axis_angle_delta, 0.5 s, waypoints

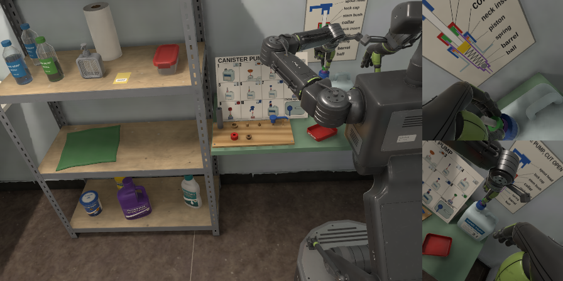R 281 2 1078, 0 0 -100, 100 0 0, 96, tips 15 -12 123, 21 106 124, 4 106 125, -13 107 122, -28 104 102. L 571 61 955, 0 0 -100, -100 8 0, 17, tips 15 -29 124, 24 -60 125, 6 -63 125, -10 -42 56, -22 -42 51. Base. Camera -793 560 1742, 76 3 -65, -4 -100 -9

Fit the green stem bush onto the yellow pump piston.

right position: 0.0 0.0 0.0; thumb: 0.0 0.0 0.0
left position: 0.0 0.0 -0.2; gripper: 1.9; thumb: 0.0 0.2 0.0; index: 0.0 -0.2 0.0; middle: 0.0 -0.2 0.0; ring: 0.0 0.0 0.0; little: 0.0 0.0 0.0
